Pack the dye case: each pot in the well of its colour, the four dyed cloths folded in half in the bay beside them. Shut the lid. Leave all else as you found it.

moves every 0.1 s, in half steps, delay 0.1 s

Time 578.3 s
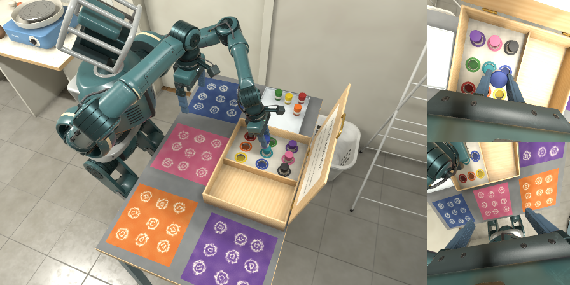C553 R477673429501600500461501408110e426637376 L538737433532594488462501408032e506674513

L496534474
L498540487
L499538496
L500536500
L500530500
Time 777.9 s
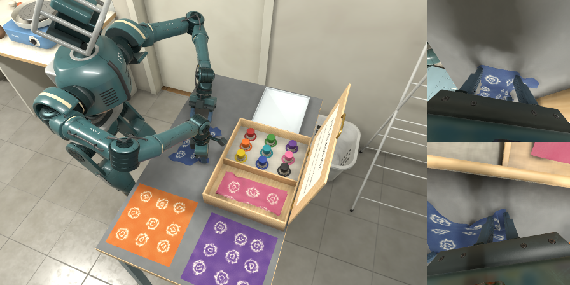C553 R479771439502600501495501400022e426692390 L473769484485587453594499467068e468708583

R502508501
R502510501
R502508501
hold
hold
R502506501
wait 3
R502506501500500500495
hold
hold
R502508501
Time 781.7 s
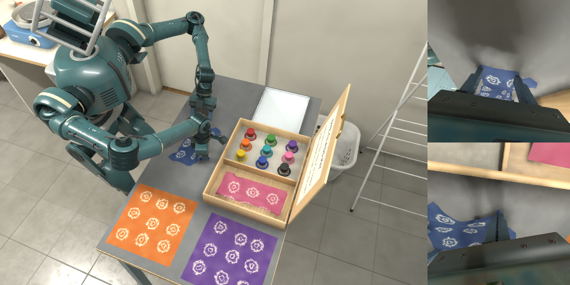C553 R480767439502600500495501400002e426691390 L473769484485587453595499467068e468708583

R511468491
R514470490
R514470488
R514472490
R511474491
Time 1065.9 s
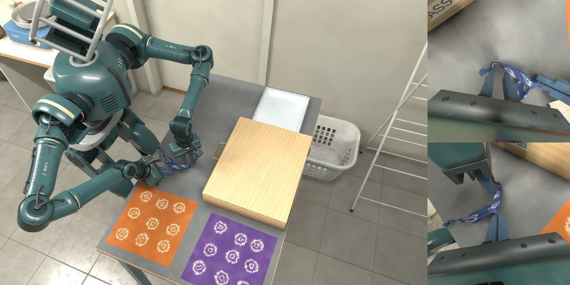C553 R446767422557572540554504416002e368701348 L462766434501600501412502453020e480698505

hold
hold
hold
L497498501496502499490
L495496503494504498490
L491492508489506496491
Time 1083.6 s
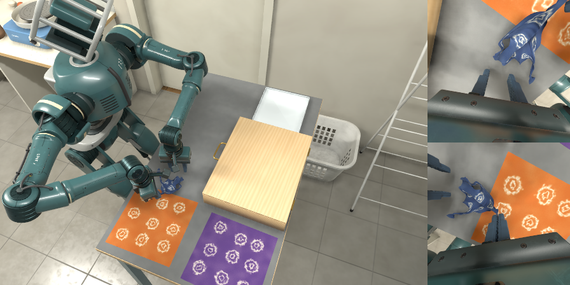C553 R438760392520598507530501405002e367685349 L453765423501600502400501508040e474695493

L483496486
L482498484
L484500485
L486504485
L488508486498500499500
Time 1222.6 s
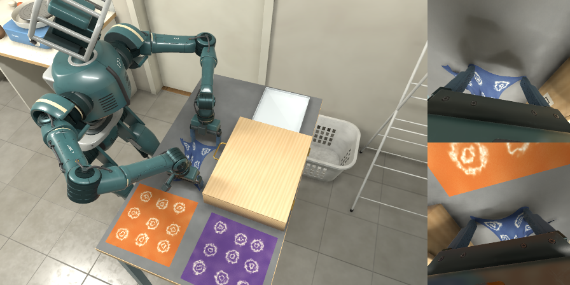C553 R464770413508598518407501538103e405686362 L479769457494598481593499464100e482709542

R472552481 L497554530
R470552482 L494554532
R467552484 L492554533
R467554484 L492554533
R474554482493500510500 L499554531513500500500
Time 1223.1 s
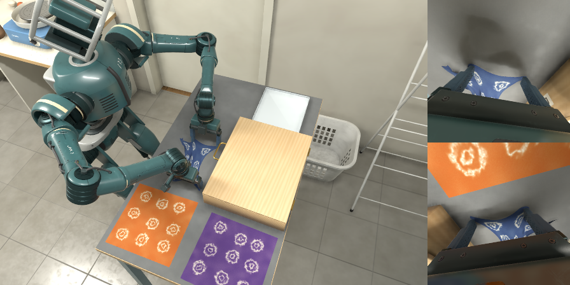C553 R463770412508598518407501538104e405686361 L479769458494598481593499464102e482709543

R482554478 L506556527
R489554474 L513556525
R495554469 L520556523
R500554466 L527556521
R504554466 L531556520
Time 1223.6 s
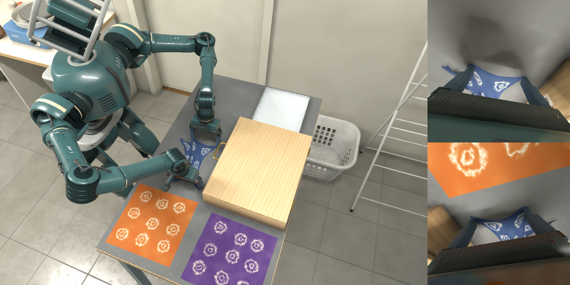C553 R463770412508598518407501538104e405686361 L479769458494598481593499464102e482709543

R500552466 L528556523
R495552469 L524554524
R492552470 L519554525
R487552473 L515554526
R485550474 L513554527
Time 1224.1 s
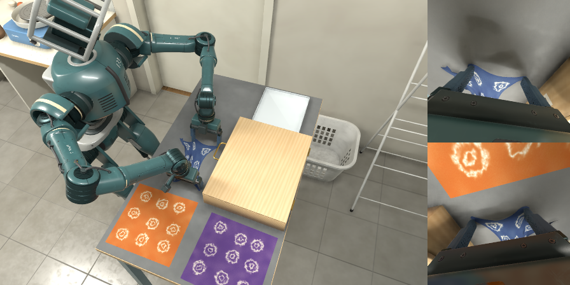C553 R463770412508598518407501537104e405687361 L479769458494598481593499463103e482709543

R483552474 L510554528
hold
L510554528
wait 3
R482552476
R478552476 L505556531
R474552477 L502556534
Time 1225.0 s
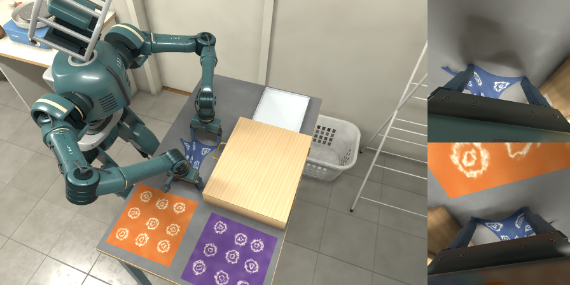C553 R463770412508598519407501538104e404687361 L479769458494598481593499464103e482709543

R471554478 L499554535
R467554477 L497556537
R465554479 L493556537
L493556537
R474554477 L500556534
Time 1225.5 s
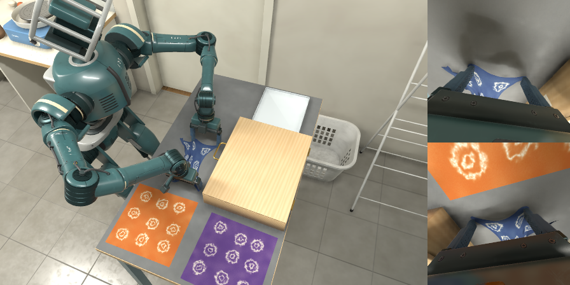C553 R463770411509598519408501538104e403686360 L479769459494598480594499465102e482709545

R481554473 L509556530
R488554471 L516556528
R494554467 L523556526
R501554465 L530556524
R504554461 L535556523
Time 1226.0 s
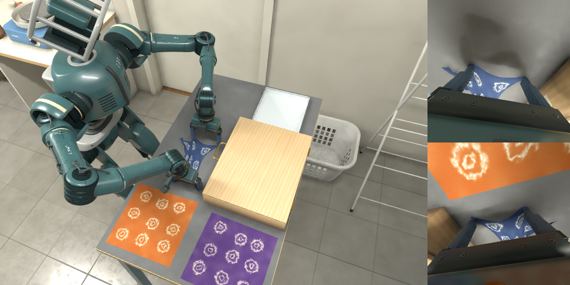C553 R463770411508598519407501537104e404687361 L479769459493598481593499464102e482709544

R499552462 L530556524
R494552467 L523556526
R491552470 L519554527
R488552471 L516554528
R486552472 L512554529
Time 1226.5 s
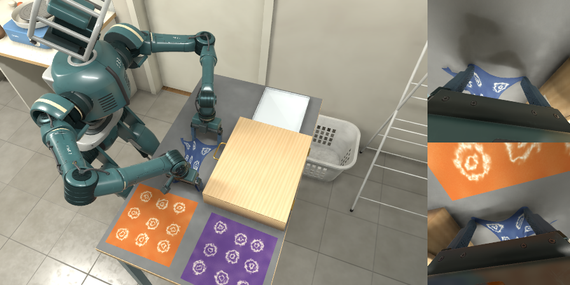C553 R463770411508598519407501537104e404687360 L480769459494598481593499463102e482709544

R483552474 L511554531
L509556530
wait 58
R481554473 L509556530515500500500
R481554473492502512500
hold
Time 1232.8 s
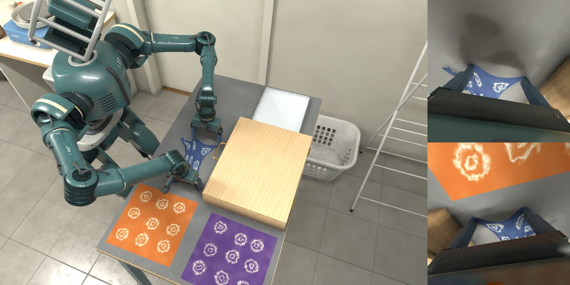C553 R463770411508598519407501537104e403687360 L480769459493598480593499463103e482709545

hold
L509558530
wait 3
L507558531
R477554474 L504556535
R472554475 L501556536
R468554475 L496558539
R463554476 L494558540516500501500
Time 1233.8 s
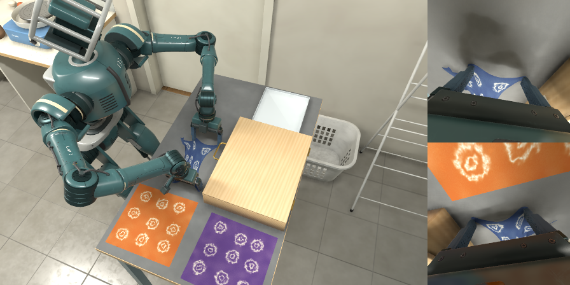C553 R463770411508598519407501537105e403687360 L480769459494598480593499464103e482709545

R462554480 L489558541
R467554479 L494558540
R476556476 L502558534
R484556472 L511558531
R491554468 L520558529
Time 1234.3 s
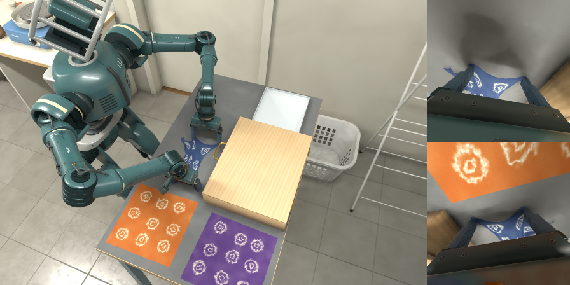C553 R462770410508598519407501538104e402687360 L480769460494598480593499464103e482709546

R497554463 L527558527
R504556461 L534558525
R506554460 L535558523
R501554463 L528558525
R494554467 L523558528
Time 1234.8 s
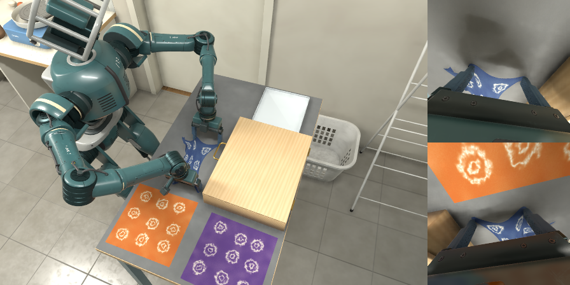C553 R463770409508598518407500536103e403688360 L481769460493598481593499463102e482709545

R491554470 L518556529
R486554471 L514556529
R483554474 L511556531514498502500
R481554473 L509556532
hold
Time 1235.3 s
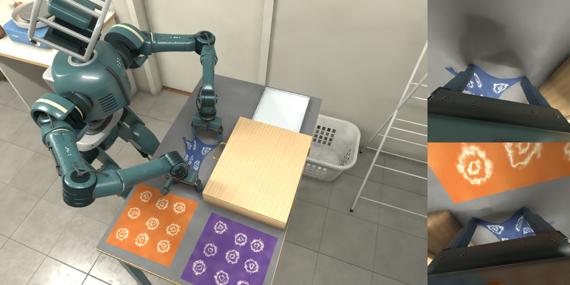C553 R462770409508598518407501537104e403687360 L481769460493598480593499463102e482709546

L511558533
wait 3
R479554475 L508558534
R476554476 L504558535
R472554477 L501558538
R467554477 L496558541
R464554481 L493558542
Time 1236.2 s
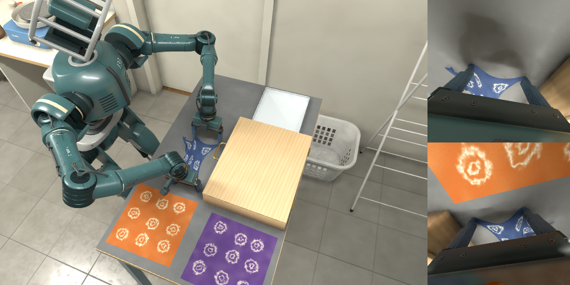C553 R462770409508598519407501537104e402687359 L481769460493598480593499463102e482709546

R462554482 L491558543
R466554481 L494558540
R477554478 L501558536
R485556474 L511558533
R492554472 L518558531
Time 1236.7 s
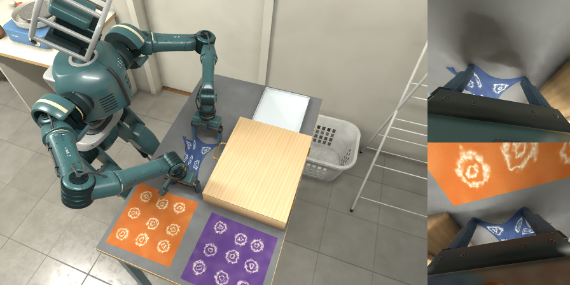C553 R461770409508598518407501537104e401687359 L480769461493598480593499464102e481709547

R499554468 L527560529
R507554464 L533560527
L533558527
R495554469 L522558530
R487554473 L513558533
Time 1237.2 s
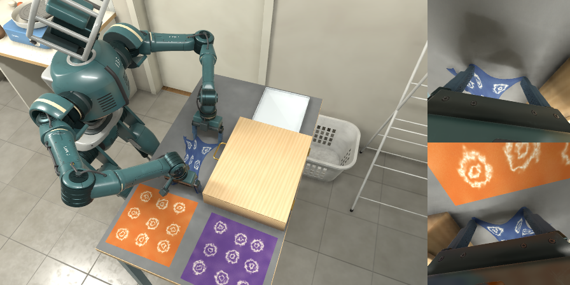C553 R462770408507598518407500537103e402688360 L481769461493598481593499463102e481709546

R478552476 L505558537
R471552478 L498558539
R466552481 L493558544
R464554481 L491558543
R470554480 L496558541
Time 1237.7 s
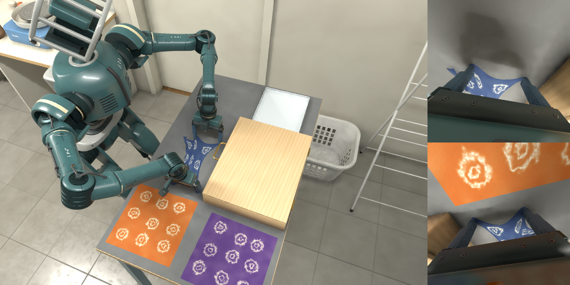C553 R461770408508598518407501537104e401688358 L481769462493598480593499464102e481709548

R475554480 L501558536
R479554479 L506558535
R482554478 L508558534
R485554474 L511558531
R487554475 L513558531
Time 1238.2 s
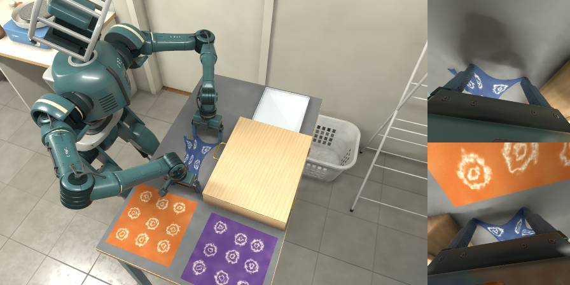C553 R461770408508598518407501537104e401688359 L481769462493598480593499464103e481709548

R487556475
hold
R487554475
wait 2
R489554474 L516558530
R492554470 L520558529
R497554470 L525558529
R500554466 L527558527
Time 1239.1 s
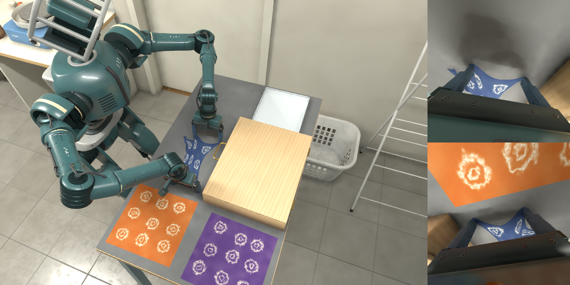C553 R461770408508598518407500537104e401688359 L481769463493598480593499464102e481709548

R502554465 L532558527
R507554464 L536556526
R502552465 L532556527
R493552469 L520556529
R484552472 L511556533
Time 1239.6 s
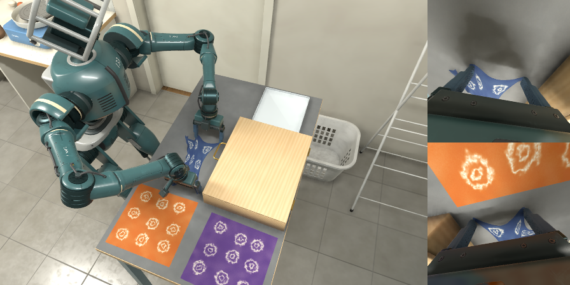C553 R462770407507598518407500537104e402688359 L482769463493598481593499463102e481709548

R476552476 L503556537
R469552478 L496556541
R462554480 L489556543
L491558543
R472554477 L499558537
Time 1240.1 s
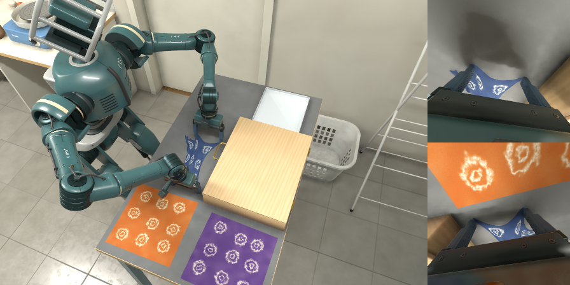C553 R461770407508598518407501538104e400688358 L482769464493598480593499464102e481709550

R481554473 L509558532
R489556469 L516558530
R496556467 L523558528
R501556463 L532558527
R504554461 L532558525
